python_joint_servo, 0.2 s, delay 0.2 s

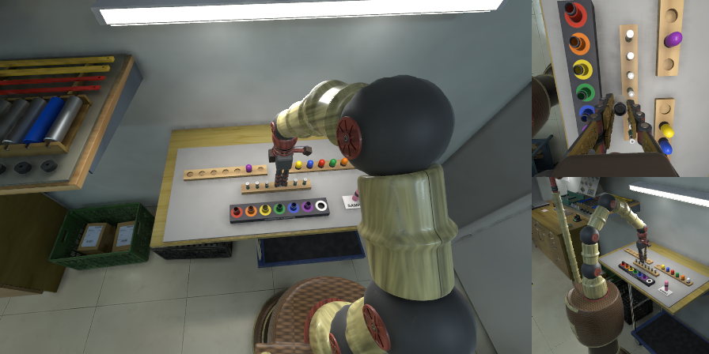R joints -17 9 30 99 1 42 -80, 529 155 121, 0 1 -100, 99 12 0, 22. Torso joints 286. Camera 48 196 860, 55 2 -83, 3 -100 0
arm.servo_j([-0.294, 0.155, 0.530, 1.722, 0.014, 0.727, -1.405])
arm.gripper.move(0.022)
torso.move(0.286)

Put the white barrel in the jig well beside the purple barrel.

arm.servo_j([-0.121, 0.034, 0.565, 1.862, 0.002, 0.679, -1.569])
arm.gripper.move(0.000)
